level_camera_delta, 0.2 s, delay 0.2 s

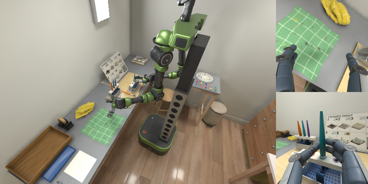R 5 955 1203, -100 -2 5, 5 -6 100, 12, tips 0 -13 145, 12 16 146, -12 15 146. L -218 956 758, -49 87 9, -5 -13 99, 126, tips 0 75 145, 12 -74 147, -12 -74 147. Base. Camera 1906, 3 69 72, 100 -4 0

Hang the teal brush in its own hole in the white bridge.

R500508500500500500488t500510496i500492497m500490496 L500500500
